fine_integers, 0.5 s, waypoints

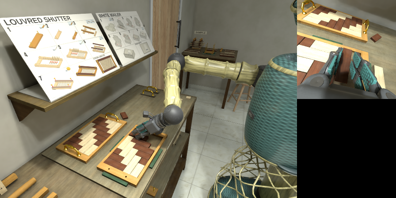R 753 95 61, 71 -24 -67, -33 -94 -1, 32. Camera 617 797 634, 11 -87 -47, -99 -13 0
75336,9547,6061,27145,-4616,12177,3249

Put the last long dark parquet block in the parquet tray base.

76053,8400,6896,27019,-5184,11792,4504
